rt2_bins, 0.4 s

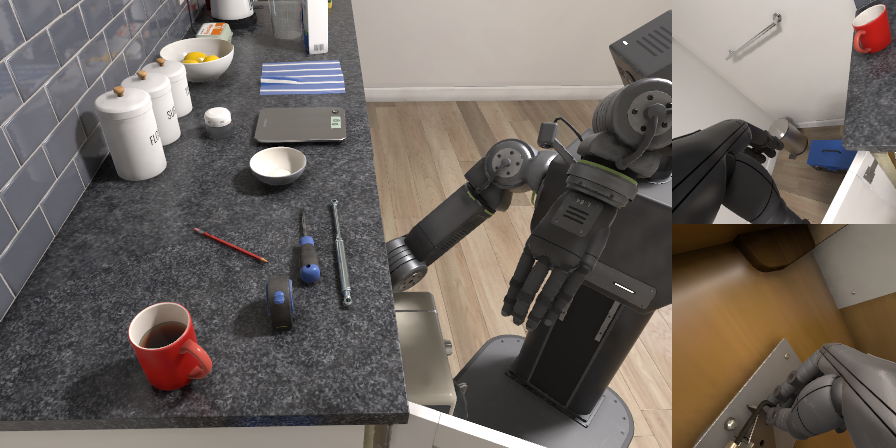R 702 -322 316, 48 82 -32, 85 -52 -4, 0, tips 13 32 104, 19 44 106, 5 46 105, -8 34 50, -18 33 45. L 468 -5 729, 0 0 -100, -100 0 0, 81, tips 13 10 103, 18 -89 104, 3 -90 105, -11 -90 102, -24 -88 86. Camera 893 98 1133, -55 -53 -64, -69 72 0

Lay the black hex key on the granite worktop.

0 130 126 128 128 128 128 255 128 128 128 128 128 128 128 128 128 128 128 128 128 129 127 128 128 128 128 128 128 0 128 128 128 128 128 128 128 128 128 128 128 128 128 128 128
